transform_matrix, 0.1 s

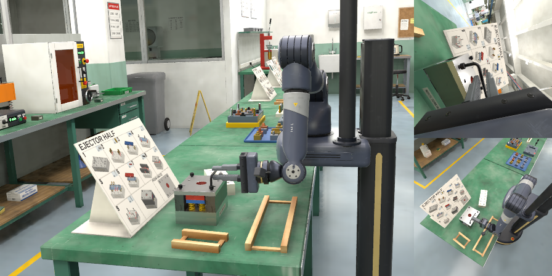R 317 420 143, 100 3 -2, 2 2 100, 16. Base. Camera 6 1712 531, 25 -95 -21, -97 -24 -5
matrix: -0.032 0.023 0.999 0.317 0.999 0.015 0.032 0.420 -0.015 1.000 -0.023 0.143; gripper: 0.016
base: 0.000 0.000 0.000

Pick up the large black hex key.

matrix: -0.033 0.024 0.999 0.317 0.999 0.015 0.033 0.420 -0.014 1.000 -0.024 0.143
